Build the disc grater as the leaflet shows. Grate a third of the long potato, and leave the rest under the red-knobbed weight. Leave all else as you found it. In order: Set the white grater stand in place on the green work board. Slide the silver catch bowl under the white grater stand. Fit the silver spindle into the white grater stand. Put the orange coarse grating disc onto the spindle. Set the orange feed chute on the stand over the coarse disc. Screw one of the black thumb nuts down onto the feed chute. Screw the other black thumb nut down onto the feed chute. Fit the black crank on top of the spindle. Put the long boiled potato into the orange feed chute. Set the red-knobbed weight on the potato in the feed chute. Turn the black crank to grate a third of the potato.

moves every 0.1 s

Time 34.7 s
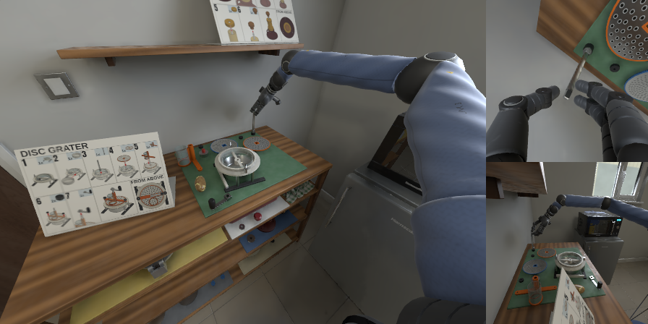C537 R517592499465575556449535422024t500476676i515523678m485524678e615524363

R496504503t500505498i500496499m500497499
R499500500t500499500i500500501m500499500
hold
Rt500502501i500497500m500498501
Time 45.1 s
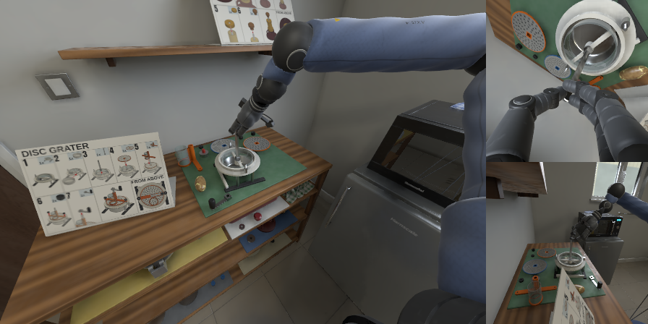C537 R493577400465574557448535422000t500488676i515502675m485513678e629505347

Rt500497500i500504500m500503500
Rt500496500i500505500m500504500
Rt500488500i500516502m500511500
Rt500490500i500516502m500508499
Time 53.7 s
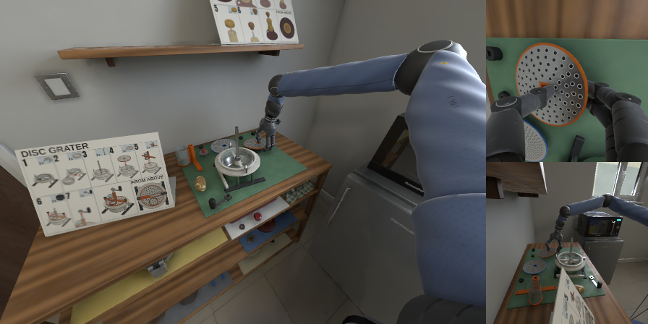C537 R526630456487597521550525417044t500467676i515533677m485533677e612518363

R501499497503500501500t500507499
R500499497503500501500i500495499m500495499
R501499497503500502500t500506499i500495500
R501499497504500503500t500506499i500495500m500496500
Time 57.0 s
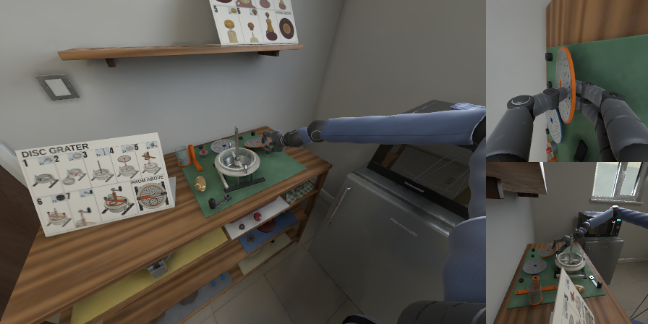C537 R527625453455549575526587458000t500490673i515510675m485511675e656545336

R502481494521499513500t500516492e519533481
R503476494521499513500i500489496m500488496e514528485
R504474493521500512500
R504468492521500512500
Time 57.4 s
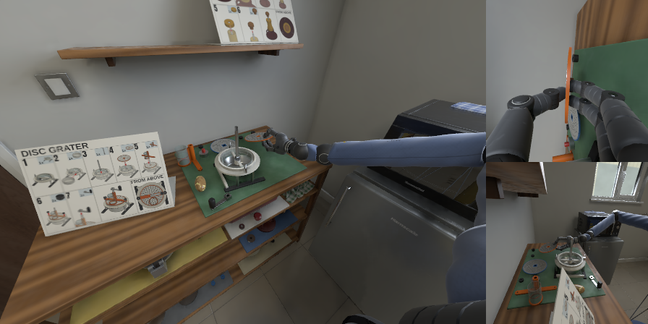C537 R528615452449517584509599485000t500490674i515509675m485510676e662557330

R504462489517496511500t500518491
R503453484511490507500e515499481
R500446477506483503500e522487470
R496444471502476501500e522485466
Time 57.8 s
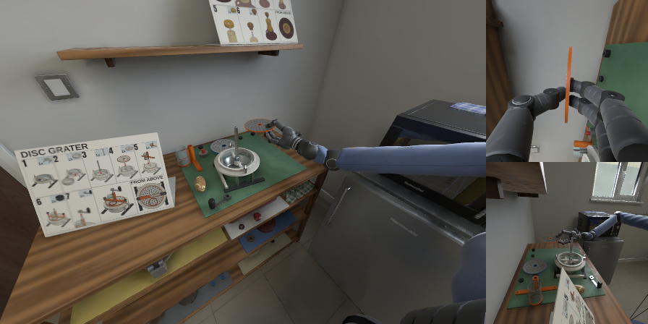C537 R529596445437498577499600502000t500490674i515510676m485510676e669557321

R494448470501472500500e518488471
R493453471500469500500e511489481
R492459472500467499500e503490494
R490466473500467499500e495491508
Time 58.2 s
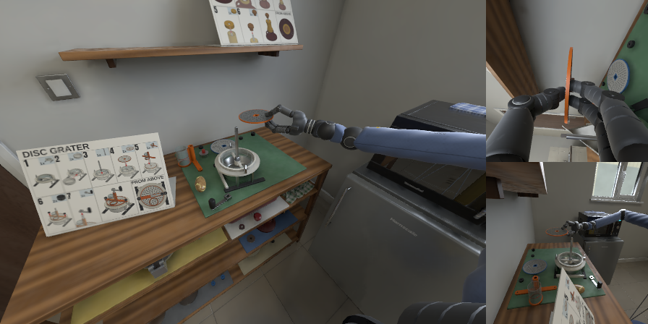C537 R526576431410498543498600502000t500490674i515510676m485510676e674552313

R488472474500466499500e487490521
R485479473500464499500e479490532
R480486469500462499500e470492544
R475494466500463499500t500519490i500488495m500488495
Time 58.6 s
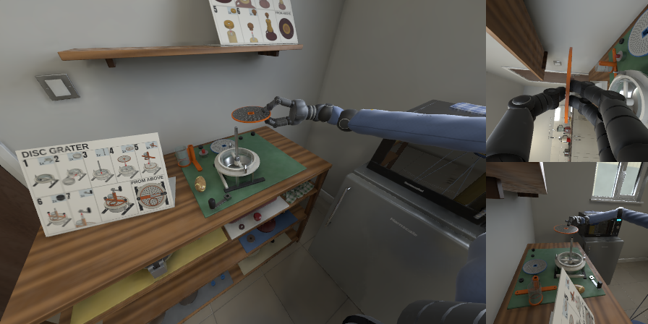C537 R519567418400499492499600501000t500490674i515510676m485510676e666547324

R474500467500466499500
R476503471500472499500
R482504479500480499500
R489503486500488500500
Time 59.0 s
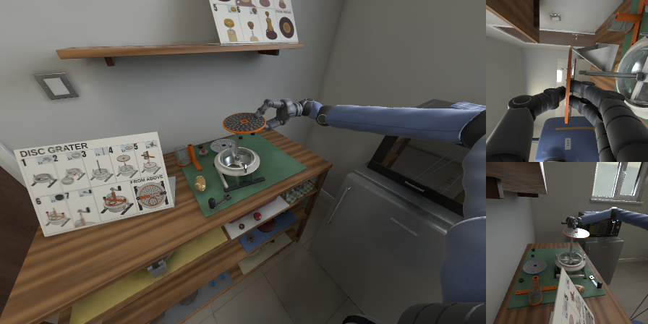C537 R511568405412501453500600501000t500490674i515510676m485510676e653548340

R494501493500494500500
hold
hold
hold
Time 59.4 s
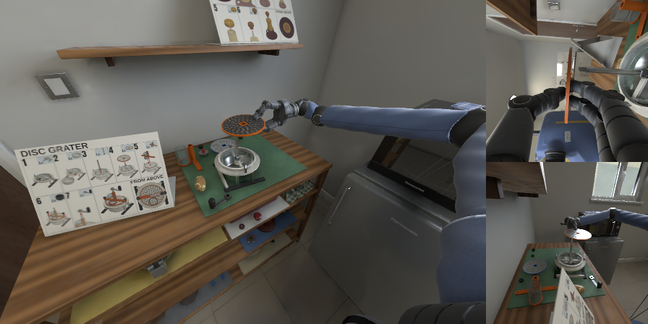C537 R510569404414501448500600501000t500490674i515510676m485510676e651549342

hold
hold
hold
hold
R493500504499500502500
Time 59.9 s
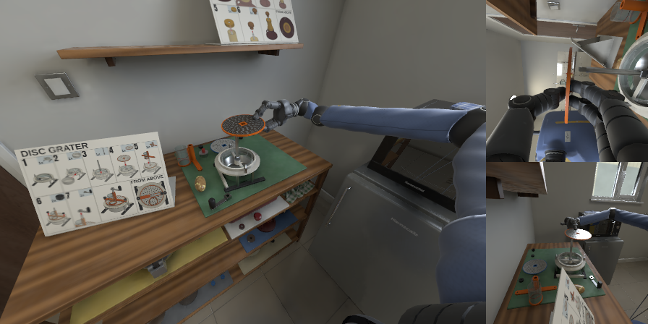C537 R509568404414500448500600500000t500490674i515510676m485510676e651549342

R487502510497499503500
R484504514497499504500
R484505513497499504500
R489506508
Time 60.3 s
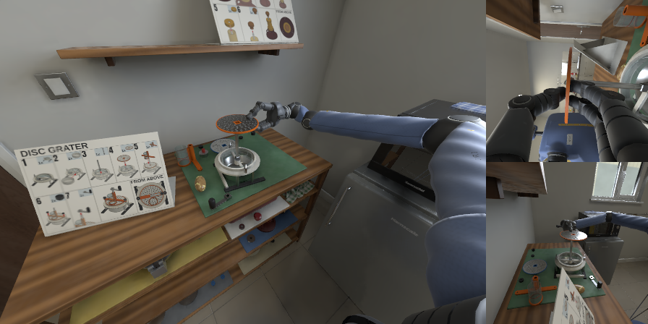C537 R503571410416494447495600496000t500490674i515510676m485510676e644558349

R495508502499500501500i500489496
R498509498
R499510498500501501500
R499512499
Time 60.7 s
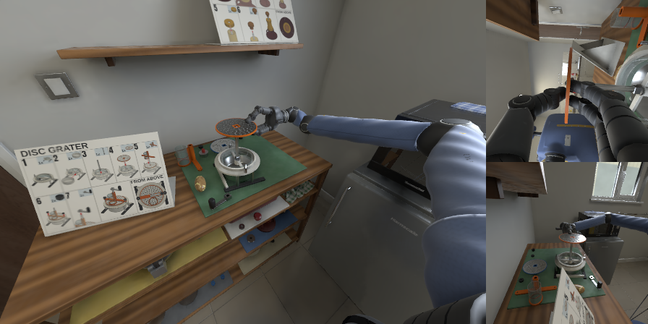C537 R503576410415493447494600496000t500490674i515510676m485510676e643561350

R499515499
R499523499
R500531499
R500534498
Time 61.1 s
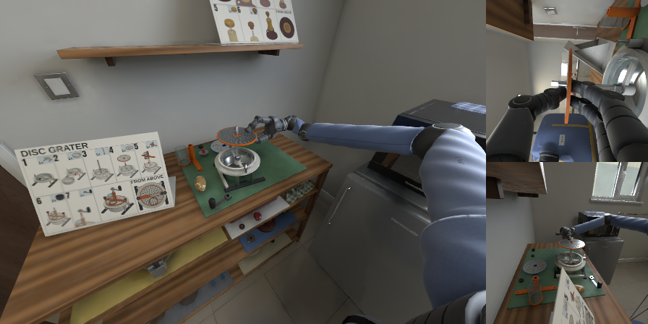C537 R503588411415493448494600496000t500490674i515510676m485510676e642564351

R500534498
R499529498
R499523498
R499512498
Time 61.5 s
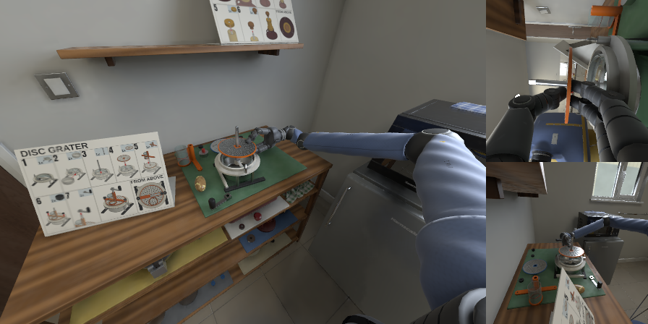C537 R503600410415493448494600496000t500490674i515510676m485509676e640569352

hold
R498500498t500520489
hold
R498499498500500499500t500515492i500491497m500492497
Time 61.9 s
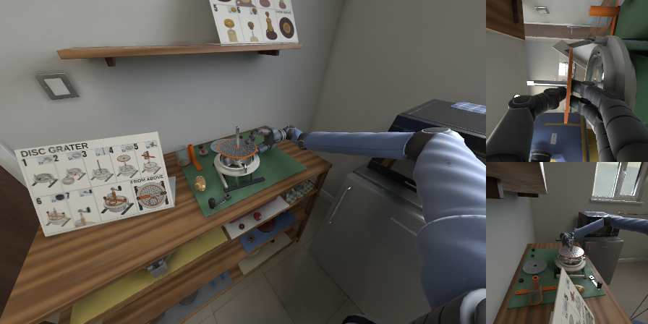C537 R503601410415494448495600496000t500490674i515510676m485509676e640568352

R498499498502500496500t500505498i500497499m500497499
R499499498505500492500t500499500i500501500m500501500
R500498499507500490500t500498500i500502500m500502500e499462500
R500498499507499489500t500497500i500503500m500503500
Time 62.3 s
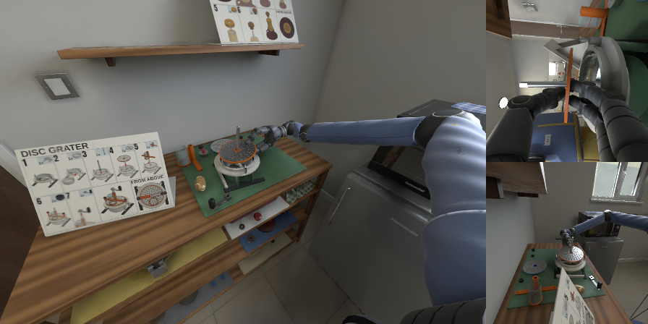C537 R504602410415508447507600504002t500488675i515512677m485512677e640556352

R501498499508500488500t500496500i500504500m500504500e496458501
R501498500509500486500t500492501i500508501m500508501e494455499
R502498499509500485500t500493501m500509501
R500498498510500485500t500494501i500506501m500509501e488453499
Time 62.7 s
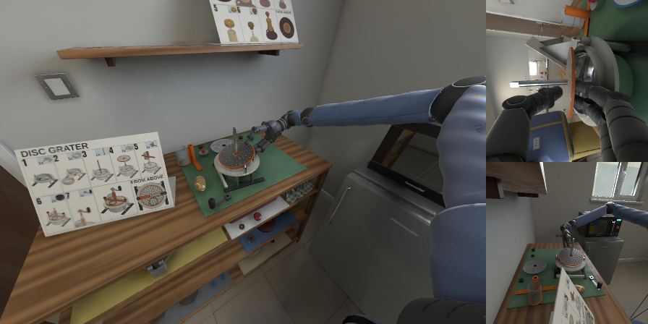C537 R504603410418528449524596514015t500481676i515518677m485519677e637535352

R500498499510500484500t500495501i500504501m500508501e486455499
R500499499510499483500i500503501m500507501e483457500
R500499499510499483500i500502500m500502500e480461501
R499500499510499484500m500498500e481464500
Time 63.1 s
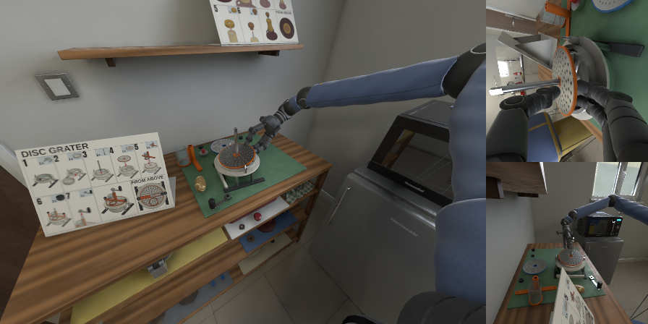C537 R505604411429556456548583529025t500476676i515523678m485526678e632518351

R499501499509500485500e481470501
R502500501506500490500m500497500
R506500503i500499500e495496502
R508500504501499498500e499505503
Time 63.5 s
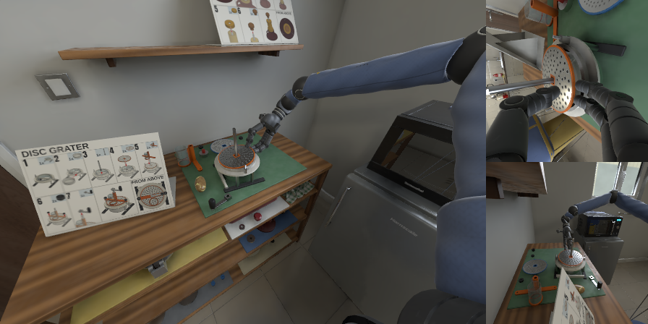C537 R507605412436566461556575535025t500476677i515524678m485524678e628510350

R508500504e500507503
R507498504i500499500e501506502
R507496504501500499500e500503501
R510487505502500496500e498496500
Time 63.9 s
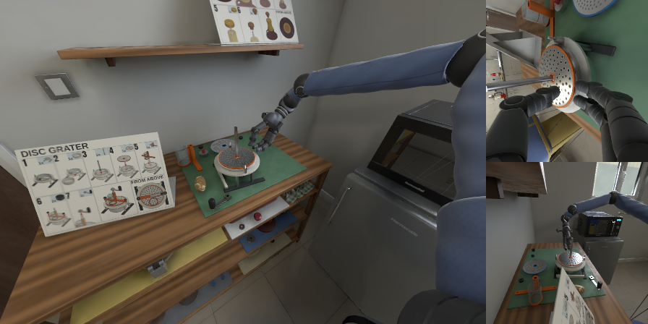C537 R512604414438568461558573536024t500476677i515523678m485523678e628511350

R512477507504500493500e495489499
R511474506505500492500e493485498
R509478504504500493500
R505486502502500496500
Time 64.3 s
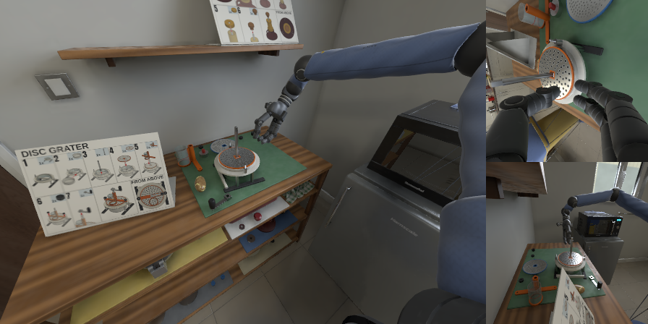C537 R517595418444576466565565540024t500476677i515523678m485523678e627505348

hold
R499499500500499499500
hold
hold
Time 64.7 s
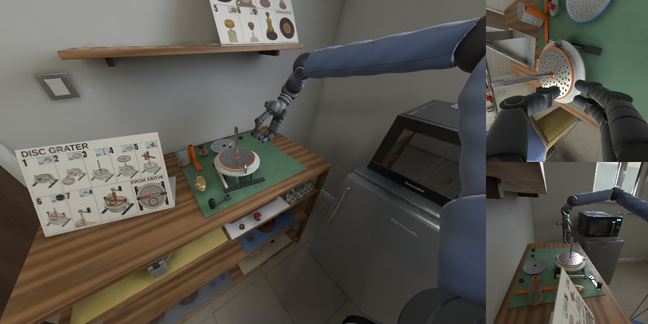C537 R517595418445576466565565540024t500476677i515523678m485523678e625503348

hold
B505494500
B515483499
B525473499
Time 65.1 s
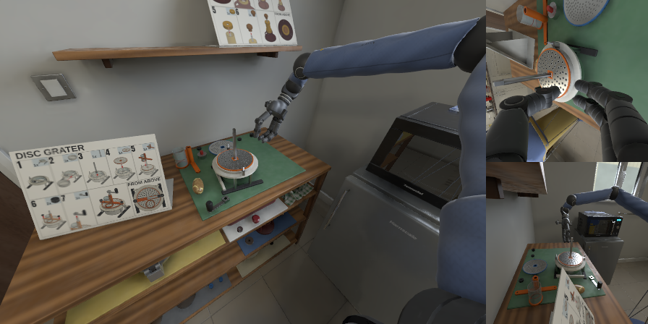C537 R518594419446577466565564541024t500476677i515523678m485523678e625503349

B530467499
R500500500 B531465499
B528469499
B520478499
